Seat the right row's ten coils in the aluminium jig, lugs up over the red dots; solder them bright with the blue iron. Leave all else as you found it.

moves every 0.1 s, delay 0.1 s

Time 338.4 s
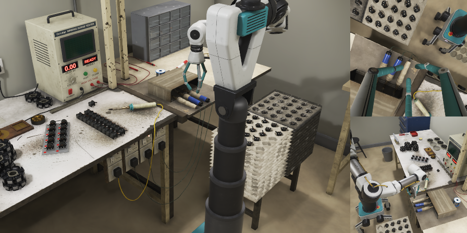C531 R524727706501600499426500433034t500483702i523514702m476513702e608635686

Rt500567473i480494505m517489506
Rt500535480i488496501
Rt500514489i493497500m506496500
Rt500501499i495497499m503499499
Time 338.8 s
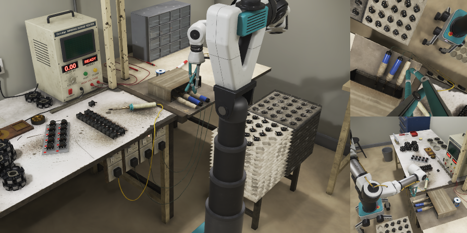C531 R524727706501600499426500433045t500573679i502509712m494501713e608635686

Rt500481513i496495490m509497489
Rt500452523i499493467m498505467
Rt500442519i509498445m488511445
Rt500451509i517503452m483514452
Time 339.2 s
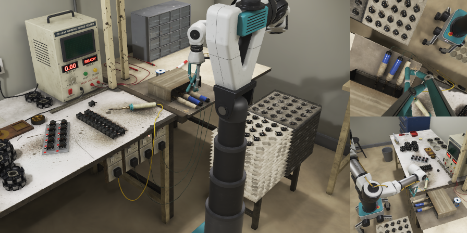C531 R524727706501600499426500433032t500552691i495505699m505493696e608635686

Ri514504472m484513479
Rt500473508i503505487m498506491
Rt500493501i503502494m497503495
Ri502501495
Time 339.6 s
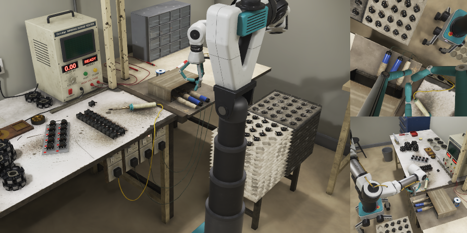C531 R524727706501600499426500433007t500504699i512507651m488506650e608635686

R499500495499501503500m499502497
R497502488498503506500t500499500
R495506478496507512500
R492511467493511518500
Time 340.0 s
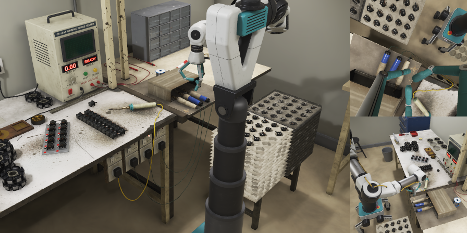C531 R523728705498600498425497433008t500500700i513508646m486508646e609635686

R490516458491514523500
R488519454490517526500
R485524452490518527500
R483529453491519528500
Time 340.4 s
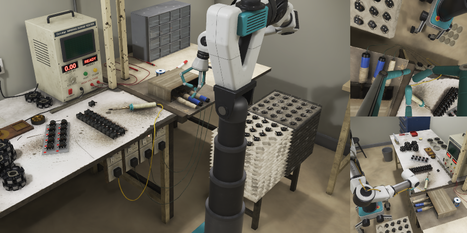C531 R518733693474596492420474446008t500500700i514508646m486508646e620635681

R481536454492520527500
R479540455493522527500
R477542456494523526500
R474543456495524525500e504550458
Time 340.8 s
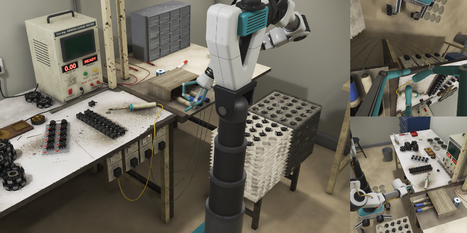C531 R510743677444582492423444469008t500500700i514508646m486508646e628641673

R472542458497525524500e492551462
R469541459499526523500e482554461
R466537460500527522500e474558453
R462533459501528521500e467562442
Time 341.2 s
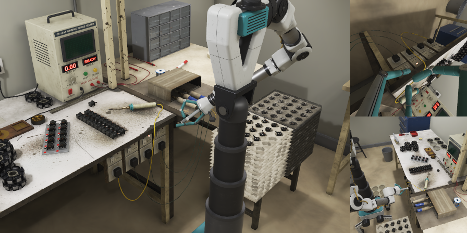C531 R500758665423563508437423493008t500500700i514508646m486508646e626658659

R459529462502528520500e460561432
R457525465502529519500e451558427
R458521467503529517500
R460516469503529516500
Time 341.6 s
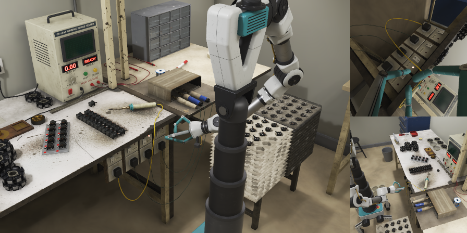C531 R486767655417543535458410509008t500500700i514508646m486508646e613679638

R465511473503525513500
R472507480502520510500
R482504487501513506500
hold
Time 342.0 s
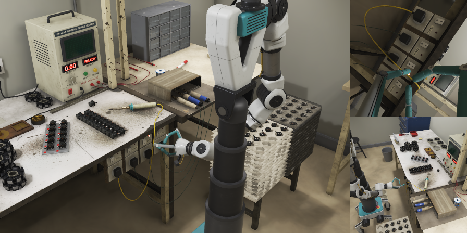C531 R474771647425528560478404516008t500500700i514508646m486508646e592691616

hold
hold
R500499499
hold
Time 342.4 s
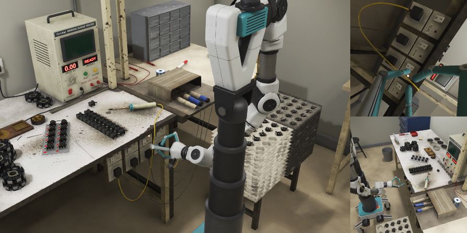C531 R472772646428526565481403517008t500500700i514508646m486508646e587692612

Re502500495
Re504500488
Re505500480
Re505500477
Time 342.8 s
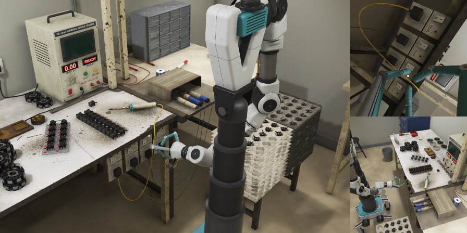C531 R472772646428526565481403517008t500500700i514508646m486508646e588692610

Re505500476
Re503500476
R500499500e502499476
R498501502e498499481
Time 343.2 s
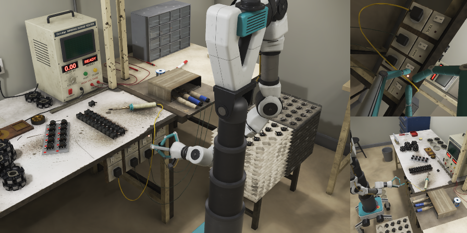C531 R472772646428526565481403517008t500500700i514508646m486508646e589692602

R491506510e488501495
R484510517e478503509
R479512522e471503518
R480511521e472502519
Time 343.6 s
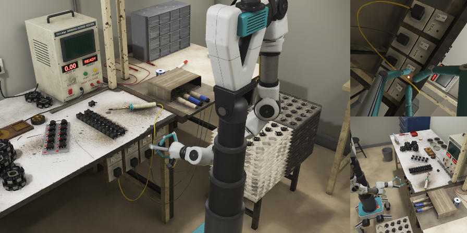C531 R469773648428526565481403517008t500500700i514508646m486508646e586692599

R484507516
R487503512
R490500509
R491499507
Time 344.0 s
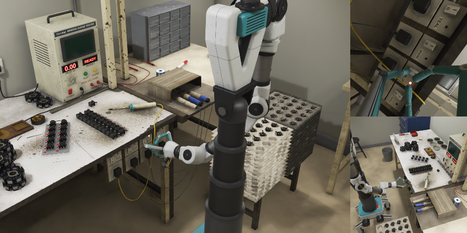C531 R464777655428526565481403517008t500500700i514508646m486508646e577693604

hold
R498498501
R505497494
R514495485
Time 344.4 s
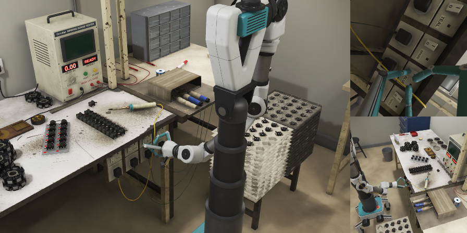C531 R463777656428526565481403518009t500501699i514508646m486508646e576693605

R525491473
R531484464
R530475461
R525469461e544491464
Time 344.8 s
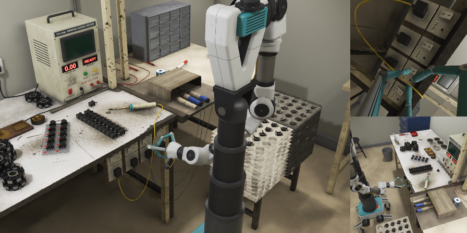C531 R469775649428526565481404518008t500500700i514508646m486508646e585693600

R522467464
R519471469
R514477476
R509484484
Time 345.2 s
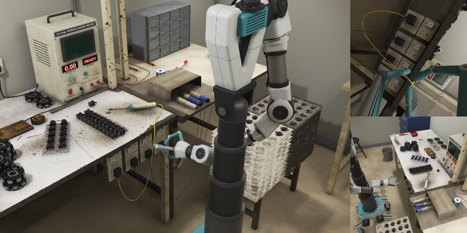C531 R477764636428526564480404518008t500500700i514508646m486508646e599689588

R504491491
hold
hold
hold
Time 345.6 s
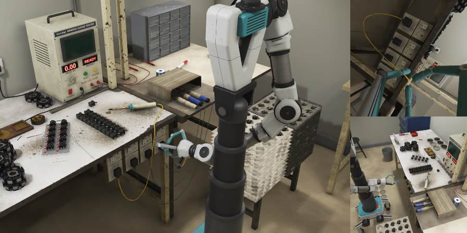C531 R479760632428526565481403518008t500500700i514508646m486508646e603688584

hold
hold
R500500500
R499500501
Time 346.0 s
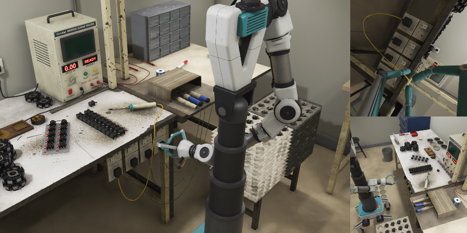C531 R480760632428526565481403517008t500500700i514508646m486508646e603688585

hold
hold
hold
hold
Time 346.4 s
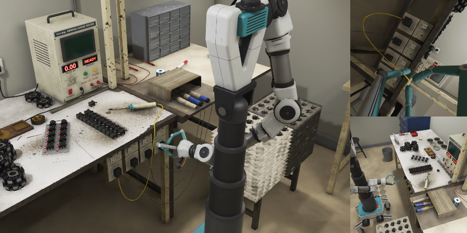C531 R479761632428526565481403517008t500500700i514508646m486508646e603688585

Rt500490503i504502511m497502511
Rt500462508i520511536m481511536
Rt500433505i546527549m454527549
Rt500428497i553531536m446531536
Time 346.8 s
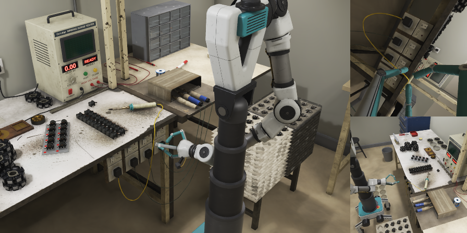C531 R479761633428526565481403517031t500483705i521512665m479512664e603688585

Rt500448492i542524514m457525514
Ri522512501m478513501
hold
Rt500498499m498501500
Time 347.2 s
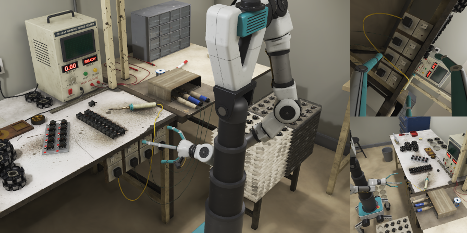C531 R479761633428526565481403517175t500406700i581547700m418547700e603688585

hold
hold
hold
hold
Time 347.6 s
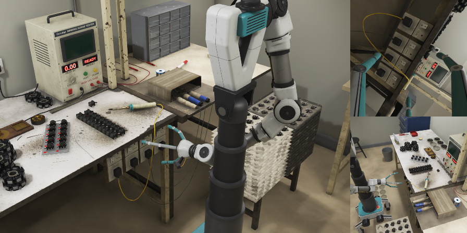C531 R479761633428526565481403517175t500404700i583548699m416548700e603688585

hold
hold
hold
hold
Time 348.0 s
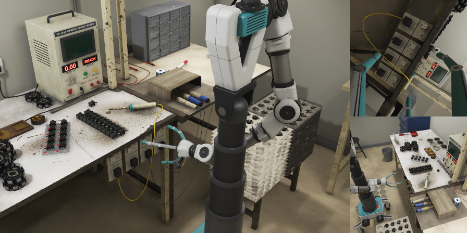C531 R479761633428526565481403517175t500404700i583548699m416548700e603688585

hold
hold
hold
hold
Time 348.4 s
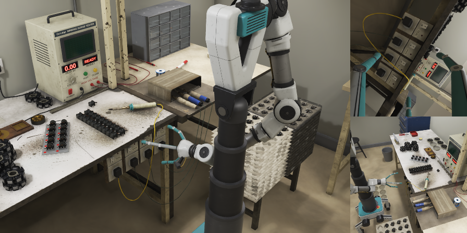C531 R479761633428526565481403517175t500404700i583548699m416548700e603688585

hold
hold
hold
hold
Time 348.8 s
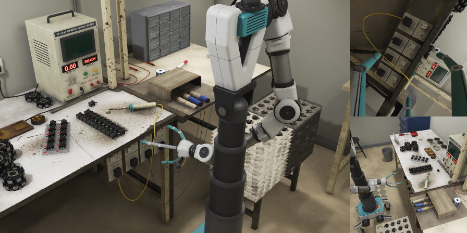C531 R479761633428526565481403517175t500404700i583548699m416548700e603688585

done
